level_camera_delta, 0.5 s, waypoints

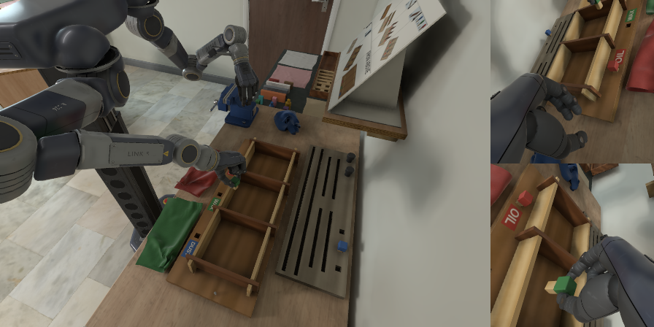R -24 575 459, 31 94 -16, 56 -5 82, 8, tips 18 31 124, 17 62 125, 6 45 62, -10 43 56, -22 42 50. L 0 537 835, 2 100 -5, -39 5 92, 22, tips 16 -28 125, 24 -65 125, 7 -65 125, -10 -40 66, -21 -39 59. Base. Camera 720, 1 74 68, 100 -1 0

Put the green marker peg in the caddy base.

R441531534500473500492t501519494i502481493m500500500r500500500l500500500 L500500500500500500501t500500500i500500500m500500500r500500500l500500500 B500500500
